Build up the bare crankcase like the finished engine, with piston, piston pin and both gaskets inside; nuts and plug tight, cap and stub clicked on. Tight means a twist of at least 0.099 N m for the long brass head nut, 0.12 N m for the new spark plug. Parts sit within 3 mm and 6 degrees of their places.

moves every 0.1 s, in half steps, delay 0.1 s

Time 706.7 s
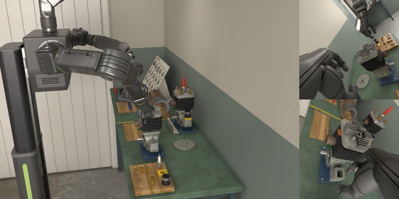C520 R490646567496600492535509593014t513520604i513556605m506537562r492534555l482533550e469560487 L479616658517595474449531580018t514482590i514440591m505464562r492466555l482468550e394565713

R489586412503452497500t500507499i500496499m500500499r500500499l500500499e462558456
R489586412507454499500t500503500i500500501m500500501r500500501l499500500e455576458
R490586414510454499500t500503500i500496500m499500500r499500500l500500499
R490584419513456499500t500498501i500502501m500500501r500500501l500500501
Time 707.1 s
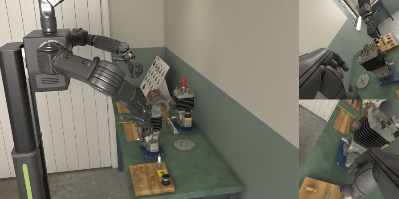C520 R489662552498600493509508599010t513524604i513555605m506536562r492534555l482533550e462571480 L479616658517595474449531580018t514482590i514440591m505464562r492466555l482468550e394565713

R491580435513462499500
R494572455513470499500
R496548476507482499500
R499524490
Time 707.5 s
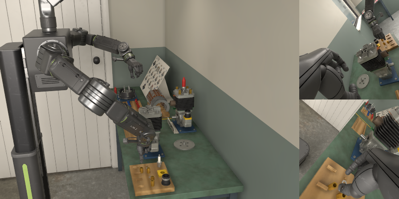C520 R488675541499600500488500599012t513522605i513556606m506537563r492534556l482533550e457582479 L479616658517595474449531580018t514482590i514440591m505464562r492466555l482468550e394565713

hold
hold
R497498500
R497500500
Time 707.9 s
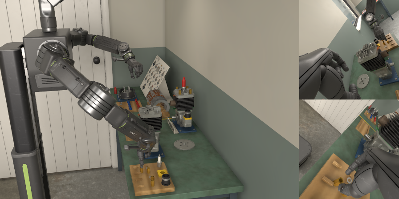C520 R488677540499600500485500599012t513522605i513556606m506537563r492534556l482533550e457583479 L479616658517595474449531580018t514482590i514440591m505464562r492466555l482468550e394565713

R499506501
R499512501
R499518501
R499518501500502500500
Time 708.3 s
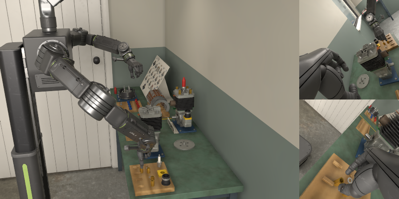C520 R488679541500600500485500599012t513522605i513556606m506537563r492534556l482533550e457584480 L479616658517595474449531580018t514482590i514440591m505464562r492466555l482468550e394565713

R497520500
R497518500
R497514500
R497508500
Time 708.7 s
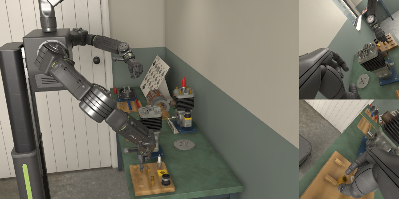C520 R488682541499600500486500599012t513522605i513556606m506537563r492534556l482533550e457587481 L479616658517595474449531580018t514482590i514440591m505464562r492466555l482468550e394565713

R499504499
hold
hold
Rt500504500i500496500
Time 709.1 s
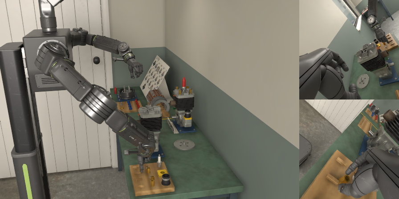C520 R488683541499600500486500599012t513522605i513556606m506537563r492534556l482533550e457587481 L479616658517595474449531580018t514482590i514440591m505464562r492466555l482468550e394565713

Rt500506500i500494500
Rt500506500i500494500
Rt500506500i501494500
Rt500505500i501494500
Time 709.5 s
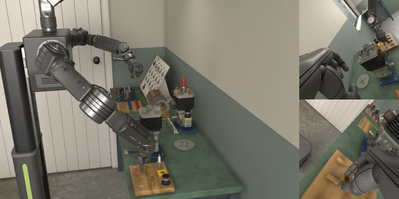C520 R488683541499600500486500599004t513527605i513551606m506537563r492534556l482533550e457587481 L479616658517595474449531580018t514482590i514440591m505464562r492466555l482468550e394565713

Rt500503499i500496499
Rt501507497i501492497m500500498r500500498l500500498
Rt501508497i501492496m500500497l501500498
Rt501511497i502490497r500500497
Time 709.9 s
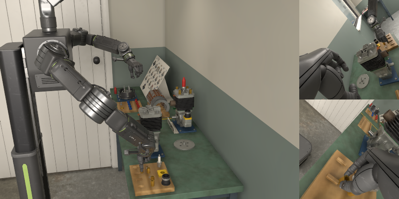C520 R488683541499600500486500599003t513528604i513549606m506537561r492534554l482533549e457587481 L479616658517595474449531580018t514482590i514440591m505464562r492466555l482468550e394565713

R499492501m500500497l501500498
R497484500t500510498m500500497r499500498
R499474499e504480493
R499468499m500500497r500500498l500500498
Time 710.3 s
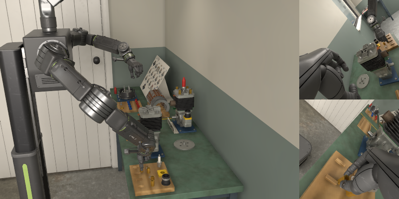C520 R488681541500600500486500599002t512528605i514549606m506537558r492534552l483533547e457586480 L479616658517595474449531580018t514482590i514440591m505464562r492466555l482468550e394565713

R497462500
R497462500t502509497m500500498r500500498l500500498
R499472499
hold
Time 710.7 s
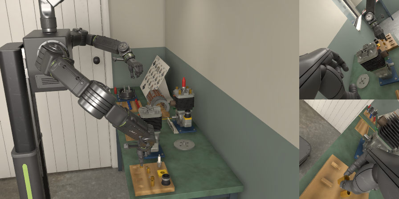C520 R488675541500600500486500599002t513528605i514549606m506537555r492534550l482533545e457581478 L479616658517595474449531580018t514482590i514440591m505464562r492466555l482468550e394565713

Rm500501499r500501499l500501499
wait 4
R499498501
hold
hold
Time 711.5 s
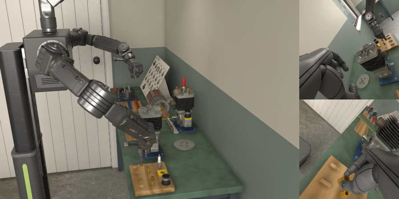C520 R488674541499600500486500599003t513528605i514549606m506538554r492535549l482534544e457581478 L479616658517595474449531580018t514482590i514440591m505464562r492466555l482468550e394565713

hold
R497462500500498500500
R499424504500496500500
R503392517500486500500e497448483
R506384534500474500500t503509498r500501499l500501499e514450500
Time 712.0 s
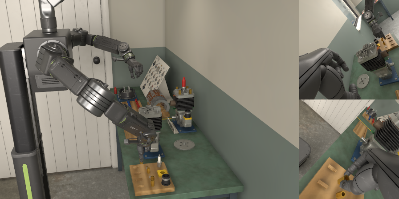C520 R488667541500600500485500599003t513528605i514549606m506538554r492535549l482534544e456576475 L479616658517595474449531580018t514482590i514440591m505464562r492466555l482468550e394565713

R511388559501464501500e537456523
R517400579500460503500e552470544
R521414598500458503500e565476562
R524424606500460500500t500510497
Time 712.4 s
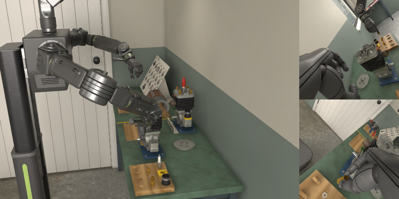C520 R491648552499600500465500594003t515528605i514549606m506538554r492536548l482535543e463569481 L479616658517595474449531580018t514482590i514440591m505464562r492466555l482468550e394565713

R524434612500460500500
R524438615501460501500
R526438616501460501500e568490616
R526440616501460501500e560486622
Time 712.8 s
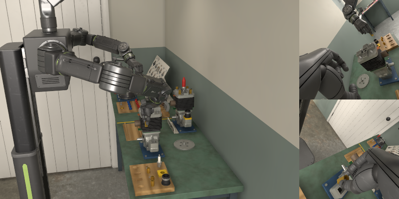C520 R495637571498600500443499582003t514528605i514549606m506538554r492536548l482535543e475568498 L479616658517595474449531580018t514482590i514440591m505464562r492466555l482468550e394565713

R526440616500462500500e551484627
R524440615500462500500e541486634
R526444616500460500500e530484646
R524450615501460499500e520480656
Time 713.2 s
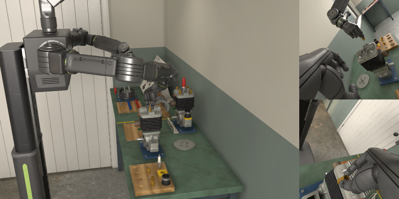C520 R500626592498600499425499567003t514528605i514549606m506538554r492536548l482535543e483565521 L479616658517595474449531580018t514482590i514440591m505464562r492466555l482468550e394565713

R520476599501466499500e507486646
R514500582500472500500e495482639
R511518565500476500500e482468646 Le503500500
R511536545501482499500e479482623
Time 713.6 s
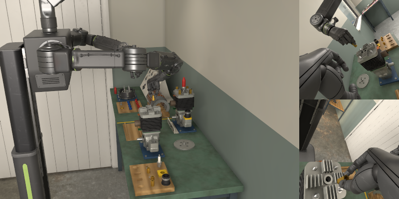C520 R503623609497600498413498550003t514528605i514549606m506538554r492536548l482535543e483561546 L479616658517595474449531580018t514482590i514440591m505464562r492466555l482468550e393565713

R510550524e480512582
R503548506
hold
hold
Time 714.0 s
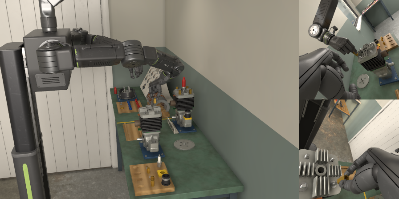C520 R504631614497600499410498544003t514528605i514549606m506538554r492536548l482535543e480563556 L479616658517595474449531580018t514482590i514440591m505464562r492466555l482468550e394565713

hold
hold
hold
hold
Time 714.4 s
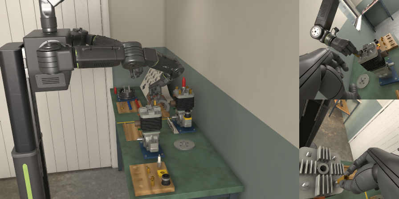C520 R505631614498600499411499545003t514528605i514549606m506538554r492536548l482535543e480562556 L479616658517595474449531580018t514482590i514440591m505464562r492466555l482468550e393565713

hold
hold
R497498494
hold
hold
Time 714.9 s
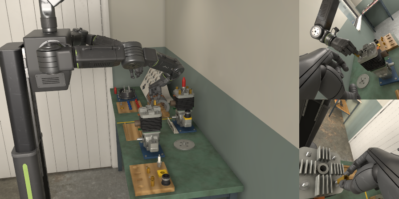C520 R505631614498600499411499545003t514528605i514549606m506538554r492536548l482535543e480562556 L479616658517595474449531580018t514482590i514440591m505464562r492466555l482468550e394565713

hold
R497502497
R497506497503500500500
R497510497
R497510497e497518497
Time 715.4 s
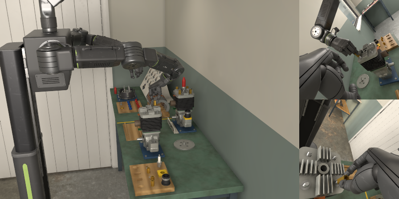C520 R505632614498600499411498545003t514528605i514549606m506538554r492536548l482535543e480563556 L479616658517595474449531580018t514482590i514440591m505464562r492466555l482468550e394565713

R497508497e497520497
R496508496e499518499
R496506496e500518503
R497504497e497514503
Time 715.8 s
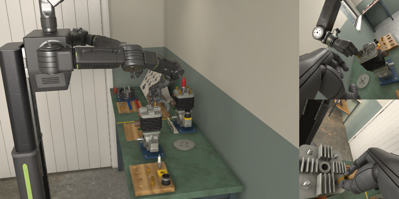C520 R504634614498600500411498545003t514528605i514549606m506538554r492536548l482535543e480566555 L479616658517595474449531580018t514482590i514440591m505464562r492466555l482468550e394565713

R497502497
hold
hold
R497502497494544492500t499511496i501489496e514498441
